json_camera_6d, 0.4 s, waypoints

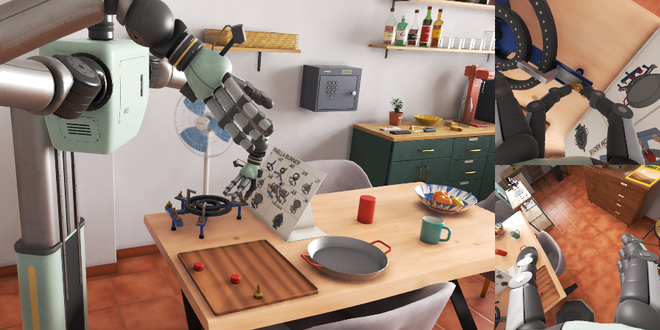R 23 -81 771, 76 62 20, -14 46 -87, 126, tips 0 -75 145, 23 74 147, 0 74 147, -23 74 147. L -14 131 1919, -27 95 18, 61 2 79, 17, tips 0 18 145, 23 -103 129, 0 -17 147, -23 -100 131. Base. Camera 789, 6 -95 -29
{"right": {"position": [0.023, -0.081, 0.771], "rotation": [0.634, -0.636, -0.440, -0.142, 0.463, -0.875], "gripper": 0.126, "thumb": [0.000, -0.075, 0.145], "index": [0.023, 0.074, 0.147], "middle": [0.000, 0.074, 0.147], "ring": [-0.023, 0.074, 0.147]}, "left": {"position": [-0.014, 0.131, 1.919], "rotation": [-0.747, -0.326, 0.579, 0.606, 0.023, 0.795], "gripper": 0.017, "thumb": [0.000, 0.018, 0.145], "index": [0.023, -0.103, 0.129], "middle": [0.000, -0.017, 0.147], "ring": [-0.023, -0.100, 0.131]}, "base": [0.000, 0.000, 0.000]}

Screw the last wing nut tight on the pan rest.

{"right": {"position": [0.023, -0.081, 0.771], "rotation": [0.634, -0.636, -0.440, -0.142, 0.463, -0.875], "gripper": 0.126, "thumb": [0.000, -0.075, 0.145], "index": [0.023, 0.074, 0.147], "middle": [0.000, 0.074, 0.147], "ring": [-0.023, 0.074, 0.147]}, "left": {"position": [-0.014, 0.131, 1.918], "rotation": [-0.185, -0.234, 0.954, 0.945, 0.225, 0.238], "gripper": 0.015, "thumb": [0.000, 0.017, 0.144], "index": [0.023, -0.102, 0.129], "middle": [0.000, -0.016, 0.146], "ring": [-0.023, -0.103, 0.128]}, "base": [0.000, 0.000, 0.000]}
